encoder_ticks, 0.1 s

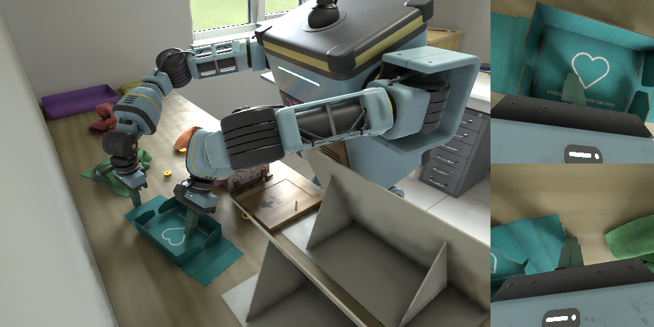R joints 106 29 -113 72 -86 65 -156, 570 -220 812, 0 -1 -100, 34 -94 1, 0. L joints 111 -4 -124 91 -113 71 -53, 465 -17 817, 39 18 -90, 37 -93 -3, 0. Torso joints 454. Base. Camera 594 631 1434, -36 -76 -54, -89 45 -4
3251,2374,758,2867,1065,2783,270,0,3313,1997,636,3080,758,2853,1443,0,454,0,0,2048

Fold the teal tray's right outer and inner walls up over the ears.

3254,2370,760,2873,1069,2787,275,5,3300,1998,628,3067,754,2839,1438,0,452,0,0,2048
